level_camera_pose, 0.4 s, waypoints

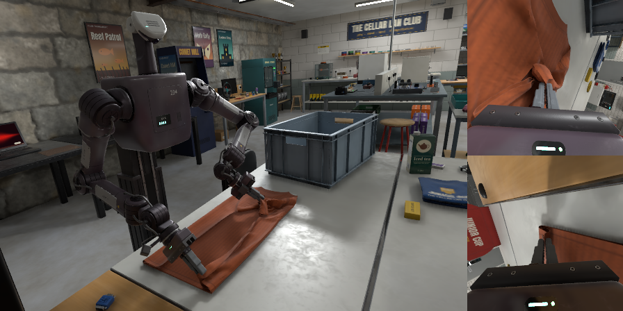R -139 546 665, 63 67 -39, -57 74 36, 4. L 74 537 1086, 75 67 0, 67 -74 -5, 4. Base. Camera 589, -2 30 96, 100 8 0
R465637416563567461443574536004 L519634522575567500567426495004 B500500500

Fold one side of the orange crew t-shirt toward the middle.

R465638417565564459446577534002 L518637522575566501566425497001
